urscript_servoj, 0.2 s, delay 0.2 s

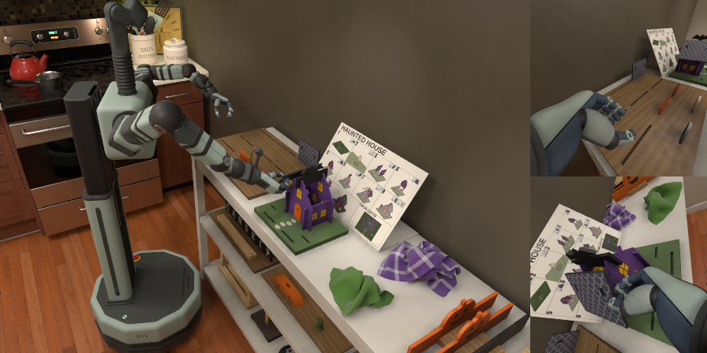R joints 143 42 -2 114 -14 23 63, 592 -291 164, 72 67 -17, 47 -65 -59, 1, tips 14 34 104, 17 48 104, 5 46 101, -10 55 102. L joints 121 103 66 127 45 -13 -42, 404 277 145, 0 -71 -71, -100 0 0, 28, tips 13 -19 104, 18 -60 105, 3 -60 105, -10 -61 103. Torso joints 728. Base. Camera 350 -1475 943, 12 83 -54, 99 -13 3
servoj([2.5013, 0.7260, -0.0264, 1.9890, -0.2357, 0.4052, 1.0982]) # right
rq_move(253) # right
set_thumb([0.014, 0.034, 0.104]) # right
set_index([0.017, 0.048, 0.104]) # right
set_middle([0.005, 0.046, 0.101]) # right
set_ring([-0.010, 0.055, 0.102]) # right
servoj([2.1102, 1.7894, 1.1548, 2.2209, 0.7845, -0.2297, -0.7284]) # left
rq_move(167) # left
set_thumb([0.013, -0.019, 0.104]) # left
set_index([0.018, -0.060, 0.105]) # left
set_middle([0.003, -0.060, 0.105]) # left
set_ring([-0.010, -0.061, 0.103]) # left
set_torso([0.728])
set_base([0.000, 0.000, 0.0000])

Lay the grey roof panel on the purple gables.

servoj([2.4920, 0.7304, -0.0278, 1.9776, -0.2451, 0.4013, 1.0893]) # right
rq_move(255) # right
set_thumb([0.016, 0.053, 0.095]) # right
set_index([0.017, 0.039, 0.100]) # right
set_middle([0.004, 0.039, 0.097]) # right
set_ring([-0.010, 0.056, 0.102]) # right
rq_move(166) # left
set_index([0.017, -0.060, 0.105]) # left
